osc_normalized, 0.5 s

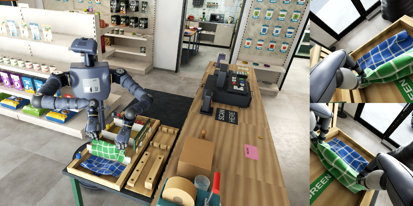R 568 20 119, 9 20 -98, 92 -39 0, 0, tips 14 43 125, 17 54 126, 7 45 63, -10 43 56, -22 42 51. L 677 142 115, -2 -4 -100, -82 57 0, 0, tips 8 -41 124, 18 -49 125, 6 -45 63, -10 -43 56, -22 -42 51. Base. Camera 1576 57 929, -83 26 -49, 27 96 5

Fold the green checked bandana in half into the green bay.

[-0.044, 0.033, -0.029, 0.000, 0.000, 0.000, 1.00, 0.000, 0.000, 0.000, 0.000, 0.000, 0.000, 0.000, 0.000, 0.000, 0.000, 0.000, 0.000, 0.000, 0.000, 0.000, -0.038, 0.029, -0.020, 0.014, -0.003, 0.001, 1.00, 0.000, 0.000, 0.000, 0.000, 0.000, 0.000, 0.000, 0.000, 0.000, 0.000, 0.000, 0.000, 0.000, 0.000, 0.000, 0.000, 0.000, 0.000]
